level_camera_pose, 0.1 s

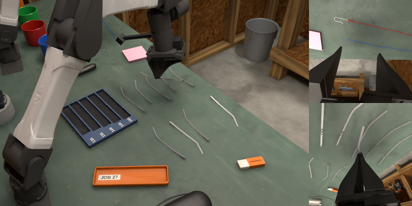R -9 540 741, 18 98 -6, 26 1 97, 3. L -217 468 1076, 4 100 1, -40 0 91, 75. Camera 1402, -2 66 75, 100 3 0
R498635435518598494526501597003 L446617519504600501460500591075

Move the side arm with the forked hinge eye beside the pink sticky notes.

R490635443520598496513502599000
